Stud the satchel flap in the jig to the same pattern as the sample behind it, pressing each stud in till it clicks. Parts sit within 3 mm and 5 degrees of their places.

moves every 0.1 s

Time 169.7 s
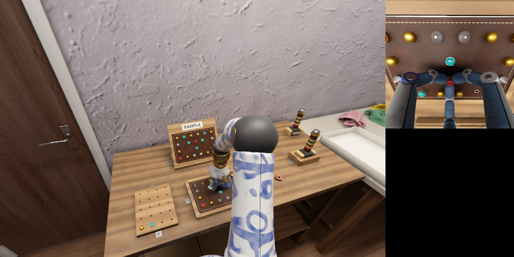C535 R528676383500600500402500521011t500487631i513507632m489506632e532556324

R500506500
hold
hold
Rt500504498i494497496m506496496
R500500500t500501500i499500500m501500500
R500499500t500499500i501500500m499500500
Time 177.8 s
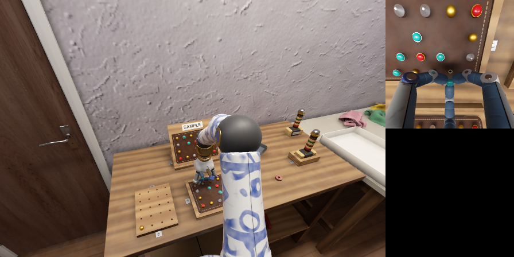C535 R511669387500600500402500521011t500487631i512507631m488506631e524556325

hold
R500510500
R500518500
R499518499
R499513499
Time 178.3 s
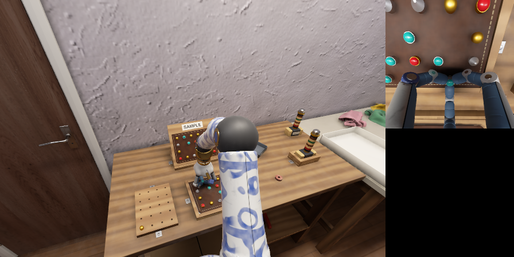C535 R511675387500600500402500521011t500487631i512507631m488506631e524558327

R500507499
hold
hold
R500500500t500504498i494497496m506497496
R500499500t500501500i499500500m501500500
Rt500499500i501500500m499500500
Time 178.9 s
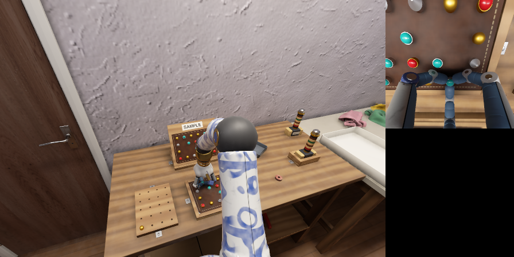C535 R511677387500600500402500521011t500487631i513507631m488507631e523559328

Rt500498500i501501500m499501500
Rt500497500i502501500m498501500
R500498501t500497500i502501500m498501500
R500495500t500497500i503502500m497502500
R500492500t500503501i498499501m501499501
R500491500i497498501m503498501
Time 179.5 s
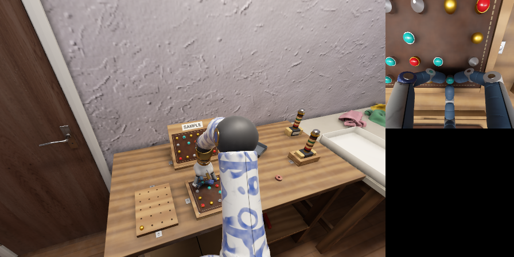C535 R511675387500600500402500521019t500483632i516509632m485509632e524558327

R500492500t500505501
R500495500t500504500i495498500m504498500
Rt500505500i495498500m504498500
Rt500504500i495498500m504498500
Rt500505500i495497500m504498500
